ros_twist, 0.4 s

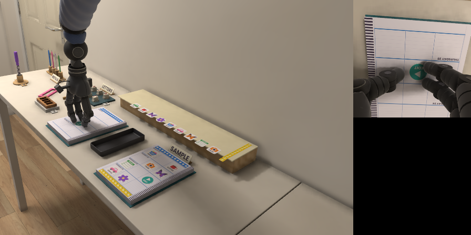R 682 -11 -15, 0 2 -100, -16 99 2, 30, tips 0 -24 176, 15 29 179, -15 28 179. Camera 380 -1062 530, 51 74 -44, 84 -55 5

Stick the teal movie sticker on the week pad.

twist: {linear: {x: 0.004, y: -0.004, z: -0.001}, angular: {x: 0.00, y: 0.00, z: 0.00}}
gripper: {position: 0.000}
thumb: {thumb_x: 0.000, thumb_y: 0.071, thumb_z: -0.035}
index: {index_x: 0.000, index_y: -0.059, index_z: -0.024}
middle: {middle_x: 0.000, middle_y: -0.059, middle_z: -0.024}
